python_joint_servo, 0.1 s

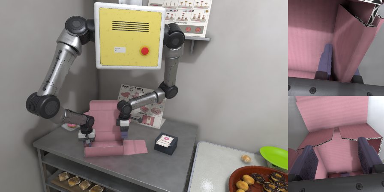R joints 26 13 -114 103 19 -81 22, 85 8 110, 0 0 -100, -100 1 0, 70. L joints -34 24 -26 98 4 -58 32, 89 231 26, 0 -1 -100, 2 100 -1, 17. Torso joints 695. Base. Camera -911 87 722, 92 -18 -34, -17 -98 5
right.servo_j([0.450, 0.229, -1.982, 1.795, 0.328, -1.413, 0.379])
right.gripper.move(0.070)
left.servo_j([-0.590, 0.411, -0.460, 1.718, 0.068, -1.011, 0.553])
left.gripper.move(0.017)
torso.move(0.695)
base.move(0.000, 0.000, 0.000)

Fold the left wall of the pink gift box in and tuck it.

right.servo_j([0.450, 0.230, -1.982, 1.796, 0.328, -1.413, 0.380])
left.servo_j([-0.592, 0.408, -0.460, 1.720, 0.058, -1.021, 0.557])
left.gripper.move(0.010)
